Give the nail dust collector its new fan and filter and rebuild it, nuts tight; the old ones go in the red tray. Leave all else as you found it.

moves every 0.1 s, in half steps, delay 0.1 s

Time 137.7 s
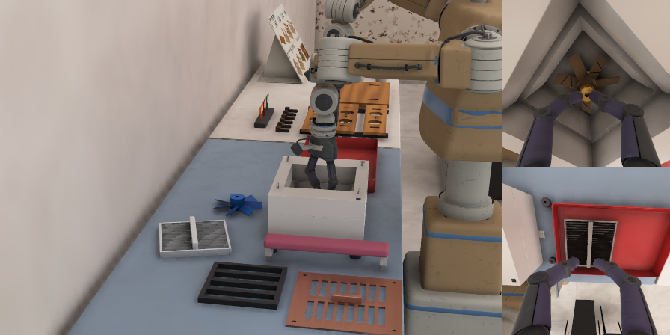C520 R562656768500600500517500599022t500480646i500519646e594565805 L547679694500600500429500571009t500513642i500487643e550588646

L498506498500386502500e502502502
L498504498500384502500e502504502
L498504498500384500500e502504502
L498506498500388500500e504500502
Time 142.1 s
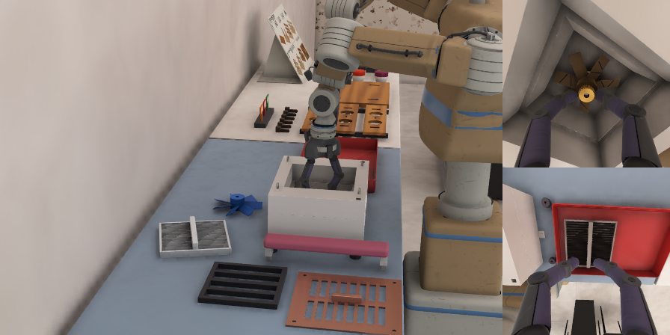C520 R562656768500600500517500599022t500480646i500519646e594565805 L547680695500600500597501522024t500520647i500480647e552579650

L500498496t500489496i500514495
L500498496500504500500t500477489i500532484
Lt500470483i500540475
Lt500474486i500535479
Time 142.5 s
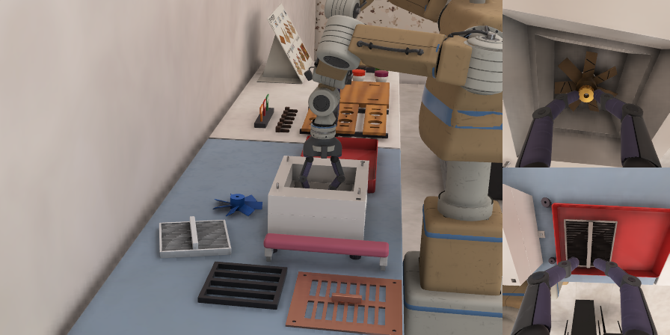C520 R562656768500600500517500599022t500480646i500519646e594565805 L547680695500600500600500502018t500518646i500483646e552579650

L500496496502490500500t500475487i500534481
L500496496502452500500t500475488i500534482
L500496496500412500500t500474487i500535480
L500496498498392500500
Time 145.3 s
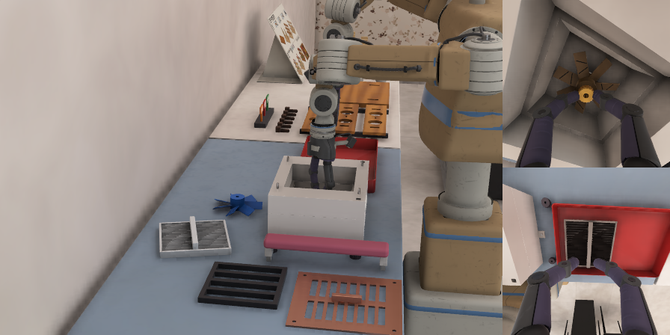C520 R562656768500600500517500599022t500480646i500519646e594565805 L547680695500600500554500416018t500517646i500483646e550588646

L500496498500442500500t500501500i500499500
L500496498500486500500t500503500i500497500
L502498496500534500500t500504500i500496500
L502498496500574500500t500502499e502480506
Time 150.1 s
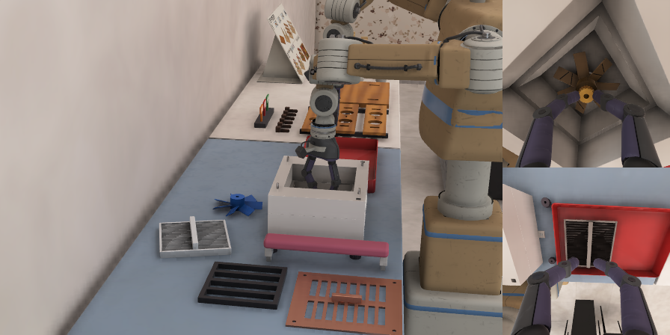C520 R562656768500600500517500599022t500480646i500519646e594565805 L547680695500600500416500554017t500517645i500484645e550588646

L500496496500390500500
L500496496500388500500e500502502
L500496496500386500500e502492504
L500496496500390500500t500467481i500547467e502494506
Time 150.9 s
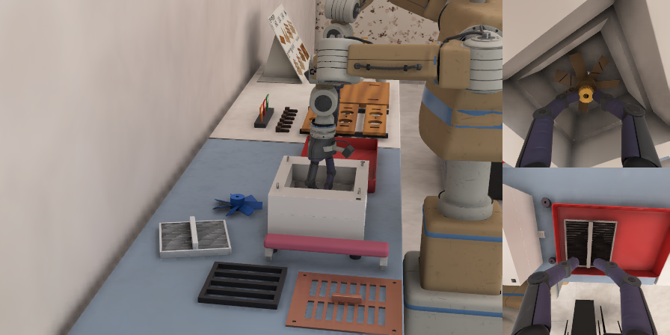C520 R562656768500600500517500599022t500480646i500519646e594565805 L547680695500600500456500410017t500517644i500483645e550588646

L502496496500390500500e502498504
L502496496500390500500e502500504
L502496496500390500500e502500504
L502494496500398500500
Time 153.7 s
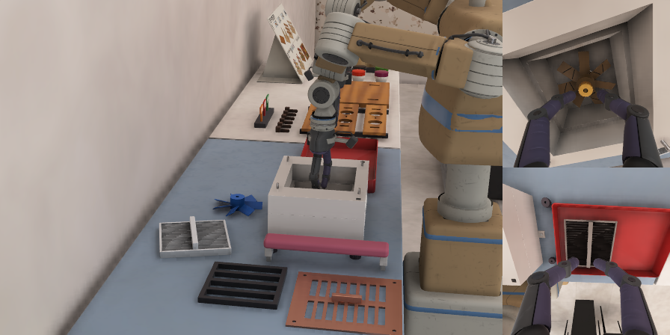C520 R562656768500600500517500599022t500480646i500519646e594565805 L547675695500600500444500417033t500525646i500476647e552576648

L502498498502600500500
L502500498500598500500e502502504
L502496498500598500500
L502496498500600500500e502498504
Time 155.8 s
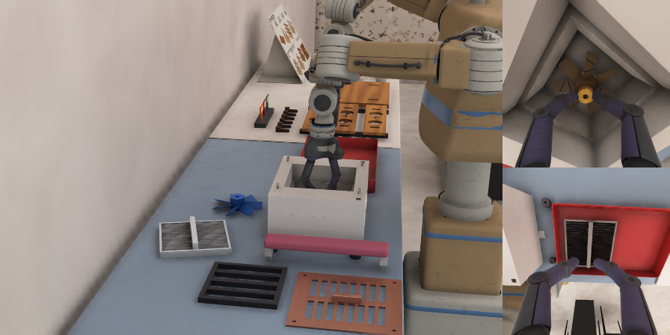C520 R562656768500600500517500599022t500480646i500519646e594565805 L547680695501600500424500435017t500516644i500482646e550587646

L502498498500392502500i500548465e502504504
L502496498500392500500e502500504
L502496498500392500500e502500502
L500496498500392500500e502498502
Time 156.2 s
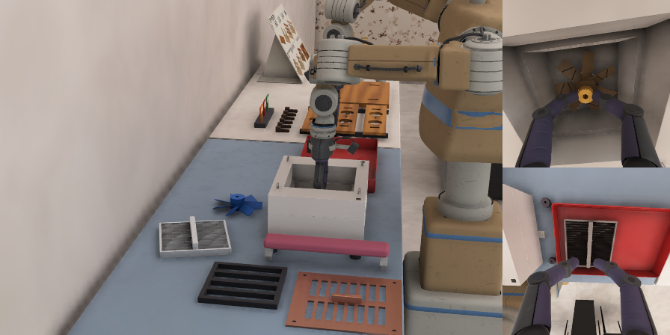C520 R562656768500600500517500599022t500480646i500519646e594565805 L547679695500600500496500400017t500516644i500482646e550588646

L502498498500394500500e502500502
L500496498500390500500e502498502
L500496498500392500500
L500492498500424502500
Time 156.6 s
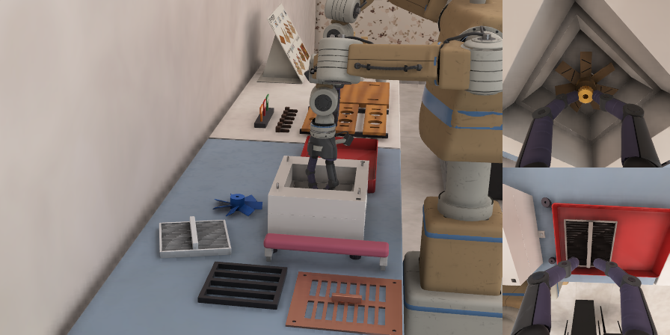C520 R562656768500600500517500599022t500480646i500519646e594565805 L547680695501600500569499428017t500516644i500483646e550588646

L500486498500468502500
L500480498
L502480496e498484502
L504484496e500480500
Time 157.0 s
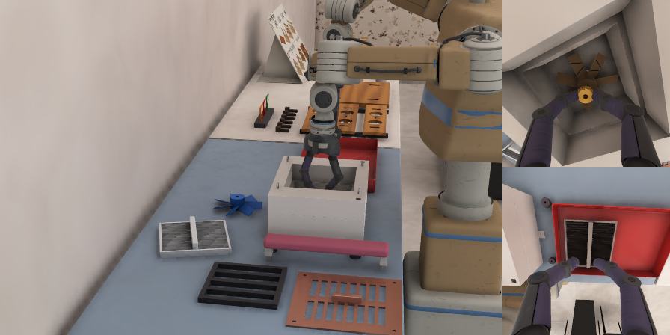C520 R562656768500600500517500599022t500480646i500519646e594565805 L546677695500600500584500446017t500516644i500482646e550587646

Le502488500
hold
hold
hold
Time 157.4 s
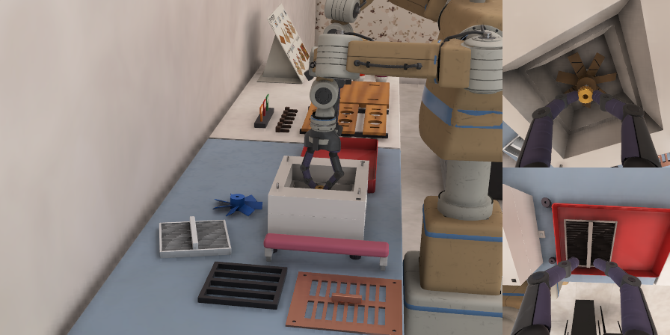C520 R562656768500600500517500599022t500480646i500519646e594565805 L547676695500600500584500446017t500516644i500482646e550585646

hold
hold
L502488498
R502496496t500494500i500506500 L502478498
R499498484t500487500i500513500 L502464496
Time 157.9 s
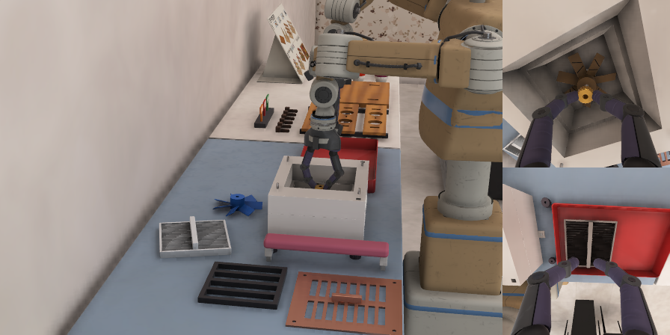C520 R562656768500600500517500599024t500479646i500520646e594565805 L547674695500600500584500446017t500516644i500482646e550584646

R496498468 L500454494e494460496
R489498441 L497436480e493434482
R486498417 L494426460e488430461
R481498399 L487440431e479444435
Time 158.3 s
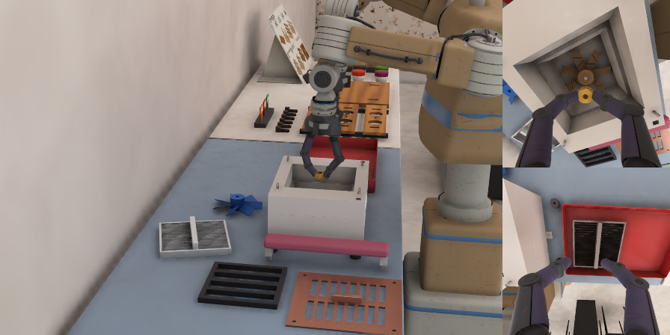C520 R559656756500600500517500599047t500468646i500532647e585564797 L546661691499600500584501446017t500516644i500482646e548572640

R481502393e438492417 L482468409e480460421
R479500389e445486405 L477482399e480468409
R479500391e453494404 L479492397e483484407
R479500393e459504406 L481494399e491490407
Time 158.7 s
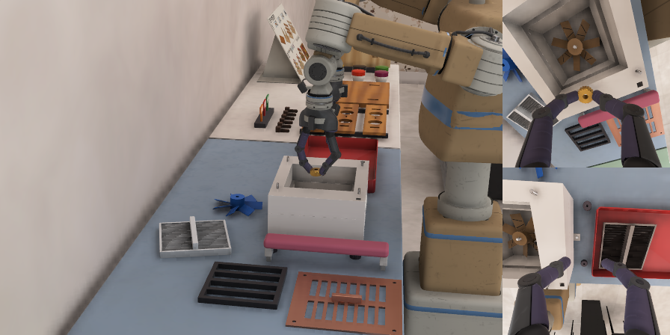C520 R555657733500600501517499599048t500467646i500532647e573563777 L541657670500600500584501446017t500516644i500482646e544565621

R479500389e465508400 L479494397
R481502393 L479496399
R481502395 L477496399
R481508401 L477494399
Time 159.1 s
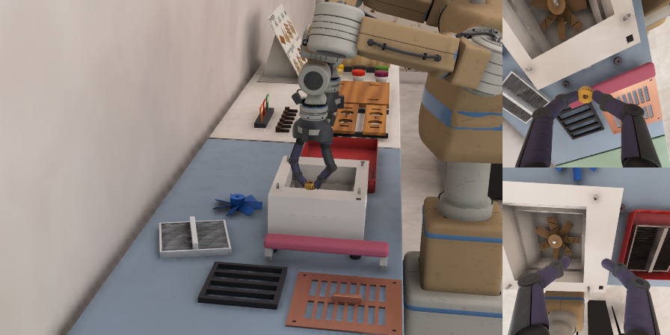C520 R550658710500600501517499599048t500467646i500532647e567565755 L536656648500600500584500446017t500516644i500483646e544564600

R484512411 L479494399
R489514437 L483494407
R494512466 L484494419e525496435
R498506490 L489494445
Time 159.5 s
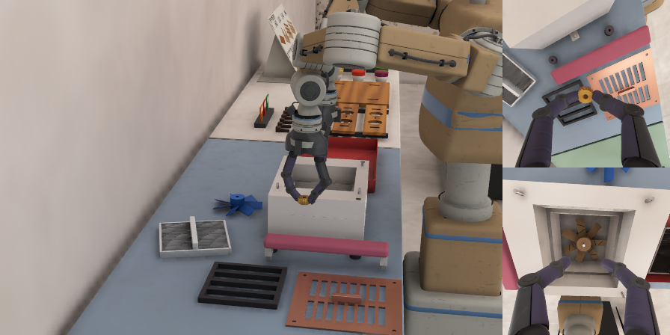C520 R547661695500600501517499599048t500467646i500532647e567568740 L531656627500600501584500446017t500516644i500482646e550564582

R502500500 L494496468
L499496486
hold
hold
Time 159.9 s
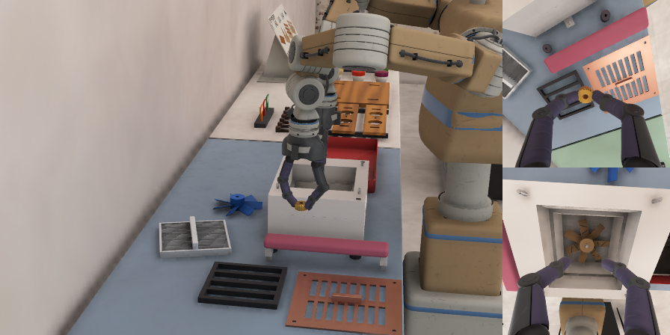C520 R547661694500600500517500599048t500467646i500532647e567569739 L530656622500600500584500446017t500516644i500483646e551564578

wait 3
R504498504 L504498506
hold
R504498504 L504496504
hold
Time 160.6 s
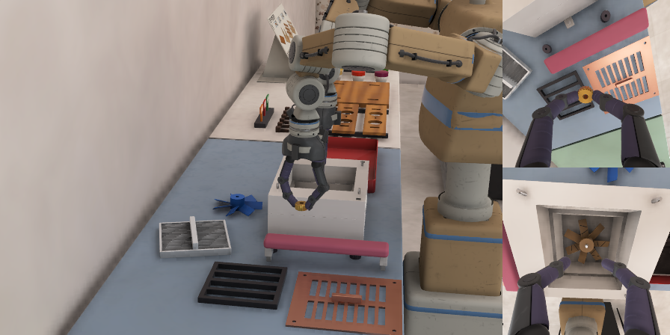C520 R547661695500600500517500599048t500467646i500532647e567569740 L530656623500600500584500446017t500516644i500482646e551564579

hold
hold
R504506502
R504518502
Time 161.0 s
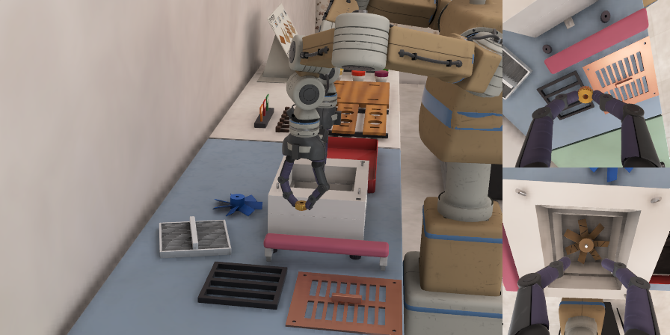C520 R547662695500600500517500599048t500467646i500532647e567569740 L530656623500600500584500446017t500516644i500483646e551564579

R502534502
R502548502
R502556502
R504558502 Lt500469482i500548464
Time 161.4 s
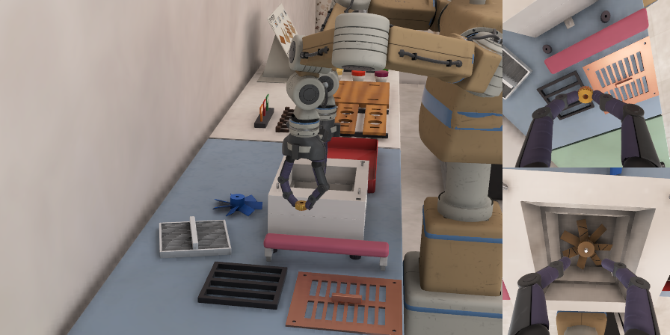C520 R547674695500600500517500599048t500467646i500532647e566576738 L530656623500600500584500446017t500516644i500483646e551564579

R504554502
R504546502
R502532500
R504520500t500506500i500494500
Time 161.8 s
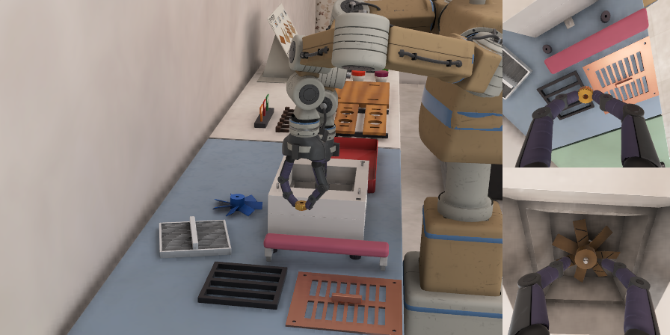C520 R547683695500600500517500599048t500467646i500532647e566583736 L530656623500600500584500446017t500516644i500483646e551564579

R502510502t500504500i500498500
R502504502t500507499i500490498
Rt500504500i500496500
Rt500505500i500496500
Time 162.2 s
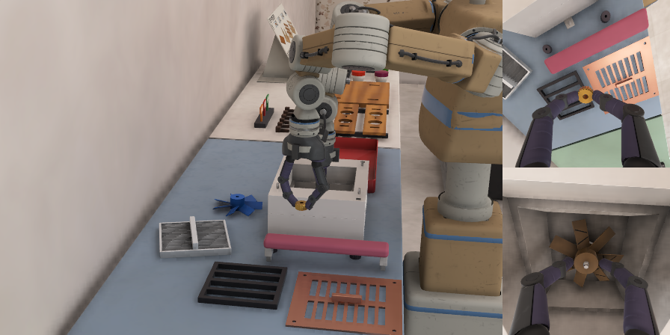C520 R547684695500600500517500599036t500473646i500526646e566585736 L530656623500600500584500446017t500516644i500483646e551564579

Rt500502500i500497500
Rt500510497i500484495
Rt500518493i500472489
Rt500521492i500469487
Rt500522491i500469487
Rt500521492
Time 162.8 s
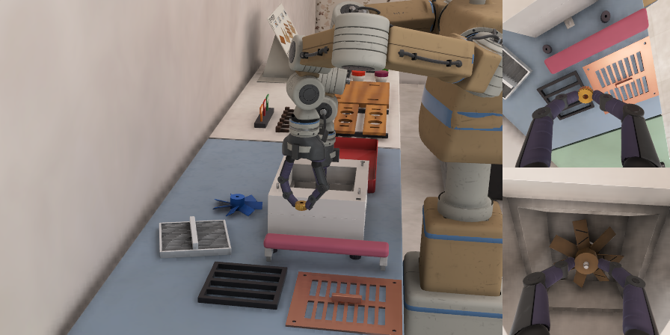C520 R547684695500600500517500599032t500476645i500524646e566585736 L530656623500600500584500446017t500516644i500483646e551564579

hold
hold
R504488502
R504478502
R502468502
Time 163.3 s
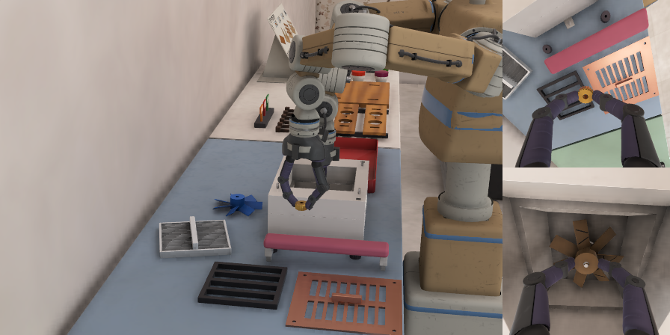C520 R547682695500600500517500599032t500476645i500524646e566583737 L530656623500600500584500446017t500516644i500483646e551564579

R502458502
R504444502
R504436502
R502434502
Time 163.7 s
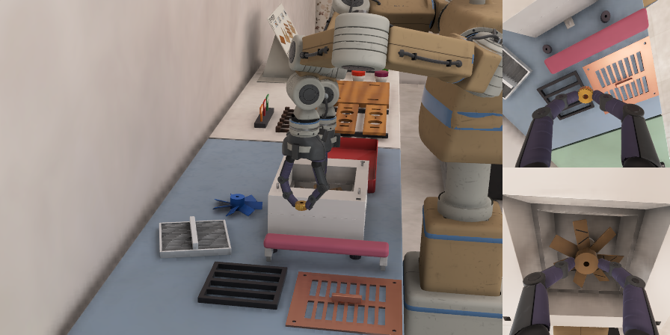C520 R547672695500600500517500599032t500476645i500524646e566576739 L530656623500600500584500446017t500516644i500483646e551564579

R502434500
R504434502
R506434508
R512448537
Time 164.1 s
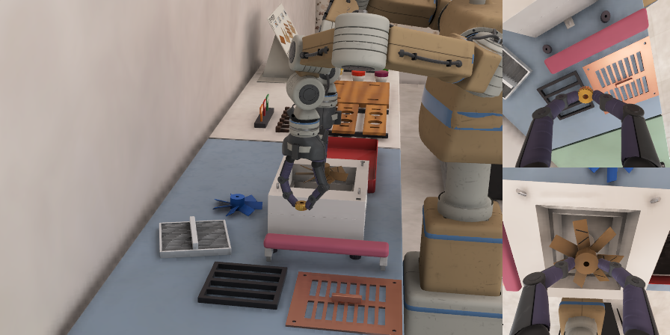C520 R547658695500600500517500599032t500476645i500524646e567567741 L530656623500600500584500446017t500516644i500483646e551564579

R521462569500502500500
R527478593500504498500
R529490602500504498500
R531498602500504500500e519490593
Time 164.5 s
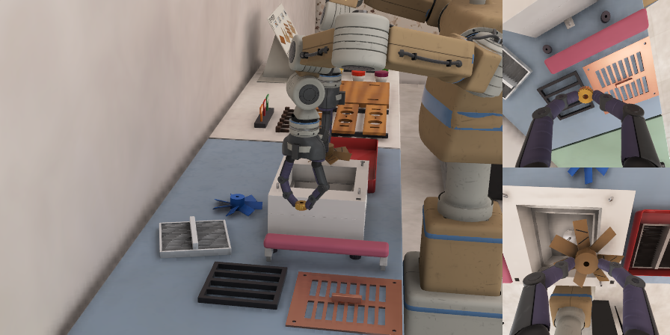C520 R552653714500600500519500598032t500476645i500524646e568562761 L530656623500600500584500446017t500516644i500483646e551564579

R531498602500506500500
R531496604500506498500
R531498604502504498500
R531504604502504498500
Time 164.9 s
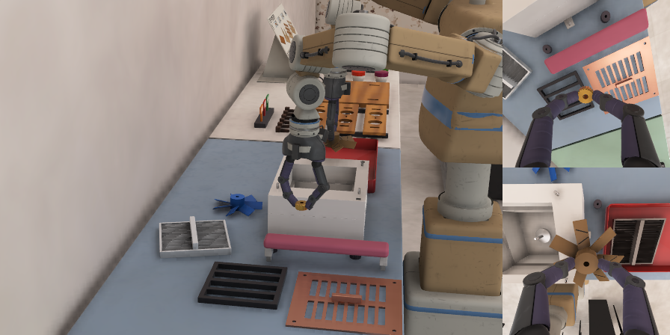C520 R558653736500600500523500597032t500476645i500524646e576561781 L530656623500600500584500446017t500516644i500483646e551564579

R531508604502506500500 Lt500469483i500548463
R529514600500506500500
R529522598500504500500
R529526598502504498500e559520565
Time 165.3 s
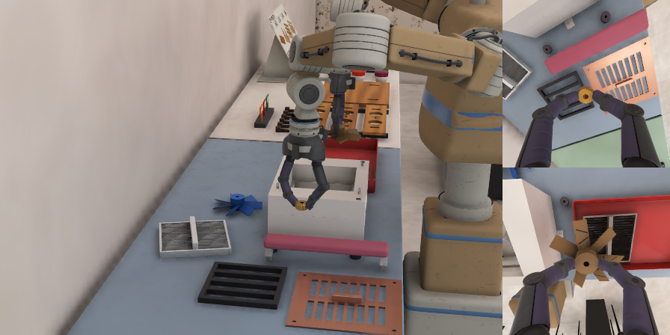C520 R564656758499600499526501596032t500476645i500524646e589565801 L530656623500600500584500446017t500517645i500483645e551564579

R527526595502506498500e561520557
R527526599502506500500e569522555
R529528598502506500500
R529526596
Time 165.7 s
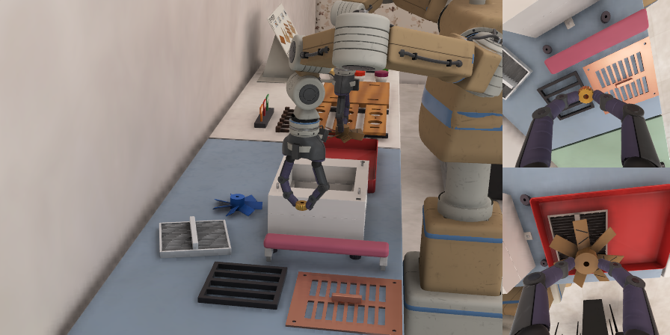C520 R570664782500600500531500595032t500476645i500524646e604570813 L530656623500600500584500446017t500517645i500483645e551564579

R529528596502504500500
R527530595502504500500
R527534593502504500500
R524546579
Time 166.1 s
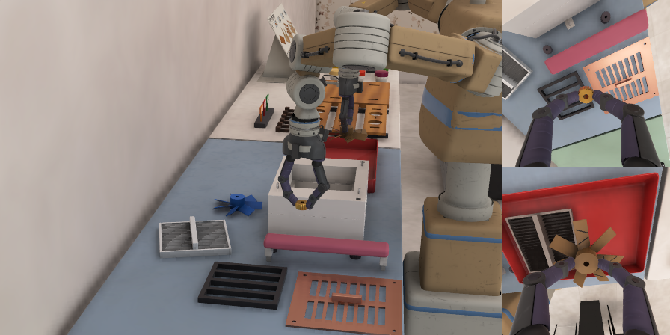C520 R575670801501600500533500594032t500476645i500524646e619576820 L530656623500600500584500446017t500517645i500483645e551564579

R519558559e522536507 Le498500502
R510560533e502536500
R504554508
R500542498
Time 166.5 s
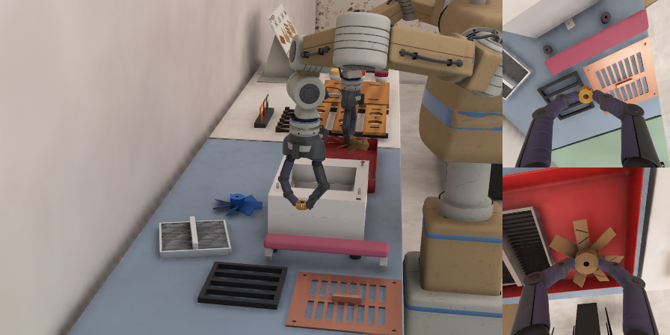C520 R578684809501600500533499594032t500476645i500524646e620583820 L530656623500600500584500446017t500517645i500483645e551565579

R500528496500500502500
R502518496
R502512498t500516495i500476492
Rt500505499i500492498
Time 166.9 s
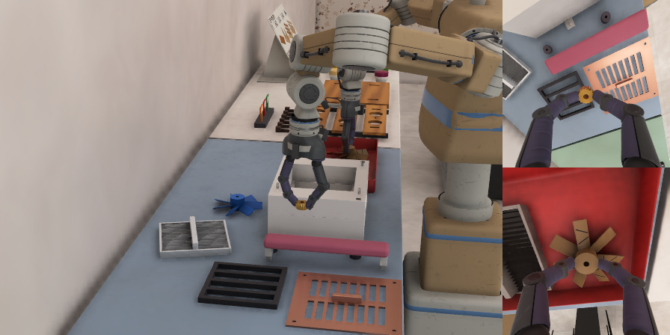C520 R578689809500600500533500594032t500476645i500524646e619585820 L530655623500600500584500446017t500517645i500483645e551564579

Rt500499500i500501500
Rt500497500i500503500
Rt500495500i500505500
Rt500494500i500506500
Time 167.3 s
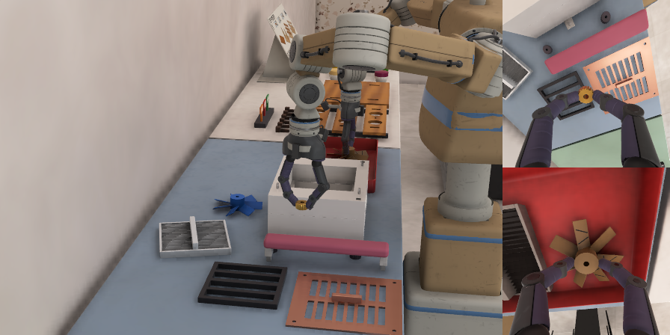C520 R578689809500600500533500594038t500472646i500527646e619586820 L530656623500600500584500446017t500517645i500483645e551565579

Rt500495500 Lt500468482i500547465
hold
hold
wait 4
R500496494
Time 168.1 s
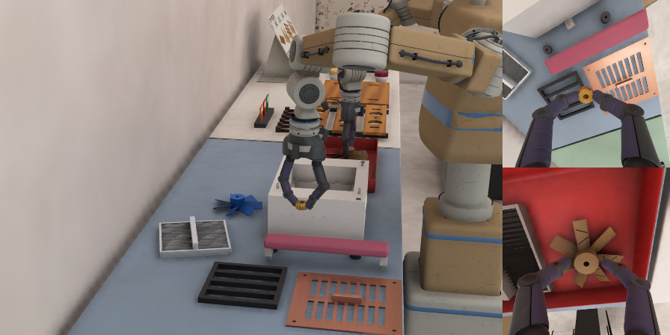C520 R578689809500600500533500594048t500468646i500532646e619586820 L530656623500600500584500446017t500517645i500483645e551565579

hold
hold
hold
R502492498 L492498504
